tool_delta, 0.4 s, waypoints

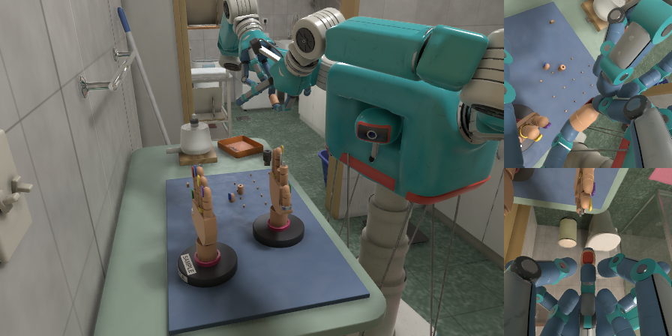R 35 160 815, 29 73 -62, 86 -49 -17, 30, tips 0 -23 122, 21 0 122, 0 21 122, -22 0 122. L 47 187 789, -31 66 68, -29 -75 60, 20, tips 0 15 123, 84 0 118, 0 -19 124, -83 0 118. Base. Camera 526, -1 41 91, 100 1 0

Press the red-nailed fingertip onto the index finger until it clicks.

R500500538501500500503t500499501i502500502m500503502r498500502 L500500500500500500485t500495498i500500500m500510496r500500500 B500500500
